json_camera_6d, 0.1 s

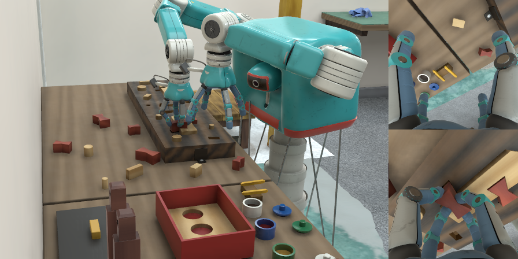R -46 -22 1517, -2 92 39, 96 -9 27, 40, tips 0 -26 122, 12 0 123, 0 27 122, -10 0 122. L 54 -36 1261, -3 93 36, -39 -34 86, 126, tips 0 73 123, 73 0 123, 0 -73 123, -73 0 123. Base. Camera 599, 3 -93 -36
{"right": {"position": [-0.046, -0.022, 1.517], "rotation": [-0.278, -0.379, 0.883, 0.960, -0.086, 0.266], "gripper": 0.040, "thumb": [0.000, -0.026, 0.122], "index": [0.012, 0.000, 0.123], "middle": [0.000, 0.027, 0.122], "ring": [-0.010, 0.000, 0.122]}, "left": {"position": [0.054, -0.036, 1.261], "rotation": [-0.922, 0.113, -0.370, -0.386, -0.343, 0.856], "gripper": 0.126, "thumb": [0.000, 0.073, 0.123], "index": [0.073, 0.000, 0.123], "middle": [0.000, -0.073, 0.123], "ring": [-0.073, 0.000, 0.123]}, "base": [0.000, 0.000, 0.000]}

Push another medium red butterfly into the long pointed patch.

{"right": {"position": [-0.046, -0.016, 1.519], "rotation": [-0.277, -0.411, 0.869, 0.960, -0.085, 0.265], "gripper": 0.025, "thumb": [0.000, 0.007, 0.101], "index": [-0.030, -0.001, 0.080], "middle": [0.003, -0.016, 0.091], "ring": [0.028, -0.001, 0.085]}, "left": {"position": [0.054, -0.036, 1.261], "rotation": [-0.922, 0.114, -0.370, -0.386, -0.343, 0.856], "gripper": 0.126, "thumb": [0.000, 0.073, 0.123], "index": [0.073, 0.000, 0.123], "middle": [0.000, -0.073, 0.123], "ring": [-0.073, 0.000, 0.123]}, "base": [0.000, 0.000, 0.000]}
